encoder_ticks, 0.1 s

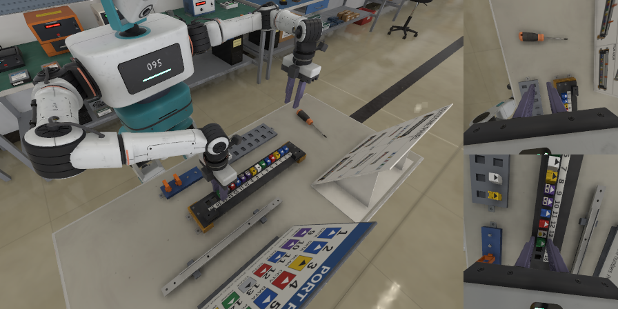R joints 98 16 -110 90 -82 73 -12, 460 -42 58, 0 0 -100, 99 -11 0, 32. L joints 105 73 -95 104 -83 98 -65, 421 392 182, 0 0 -100, 99 -12 0, 32. Torso joints 342. Base. Camera 750 -260 679, -47 45 -76, 70 71 -1
3164,2230,800,3076,1115,2876,1916,32,3246,2874,969,3233,1101,3168,1310,32,342,0,0,2048

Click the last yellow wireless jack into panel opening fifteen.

3184,2236,815,3084,1131,2896,1915,32,3246,2874,969,3233,1101,3168,1310,32,342,0,0,2048
